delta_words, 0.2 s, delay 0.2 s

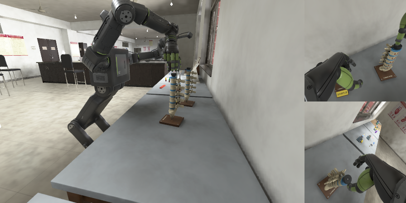R 114 70 782, 0 100 0, -8 0 -100, 60, tips 15 9 124, 23 84 125, 6 84 125, -10 40 66, -21 40 59. L 148 101 1011, -13 91 -39, -95 0 32, 32, tips 15 -14 124, 15 -79 125, 7 -44 74, -10 -40 66, -22 -40 59. Base. Camera 391, 0 31 95, 100 1 0

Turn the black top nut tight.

R left 16 up 18 near 95 ccw 20 open 1t499499500i500500500m500500500r500500500l500499501 L left 1 near 3 tipaway 0 open 1t500500501i500500500m500500500r500500500l500500500 B500500500
